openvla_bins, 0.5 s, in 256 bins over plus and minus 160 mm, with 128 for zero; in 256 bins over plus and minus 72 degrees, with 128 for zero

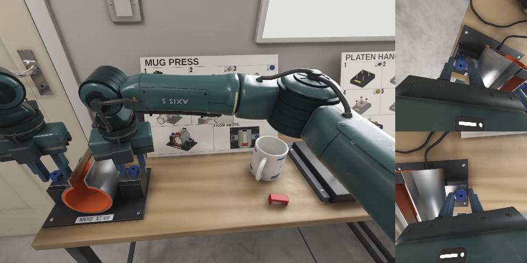R -150 89 432, -3 74 68, 97 -15 21, 33. L -323 96 423, 0 80 59, 97 -15 20, 33. Base. Head -5 36. Camera 409, 0 -81 -59

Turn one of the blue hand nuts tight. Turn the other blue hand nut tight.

128 127 128 119 83 89 77 128 128 128 128 80 93 77 128 128 128 128 128
